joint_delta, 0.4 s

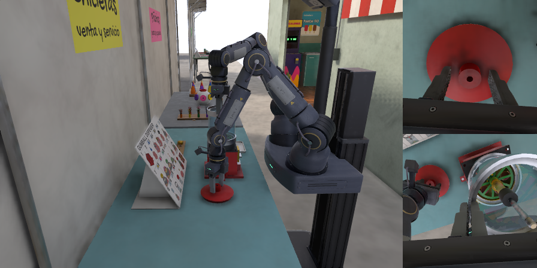R joints -20 29 26 87 -27 83 67, 405 -10 324, 0 -1 -100, -27 -96 1, 4. L joints -37 53 -39 111 24 29 -47, 423 145 41, 0 -1 -100, -58 -81 1, 56. Torso joints 501. Base. Camera 484 1148 641, 0 -94 -34, -100 1 -2

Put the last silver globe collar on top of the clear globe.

R500501500500500500500511 L502505500499507497493460 B500500500
